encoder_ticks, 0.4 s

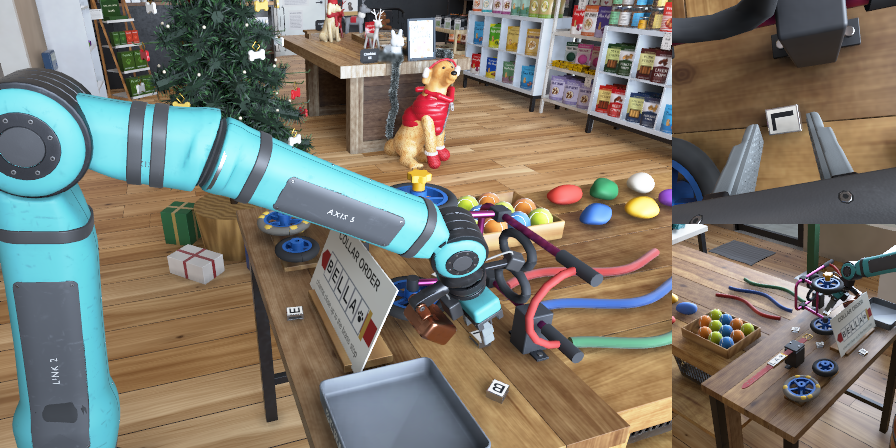R joints -7 2 115 16 41 162, 711 119 39, 36 23 -90, 28 -95 -13, 40. Camera 378 -570 598, 11 89 -44, 99 -13 -1
1970,2067,3361,2233,2512,3890,40

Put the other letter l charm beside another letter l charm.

1968,2078,3363,2238,2502,3880,40
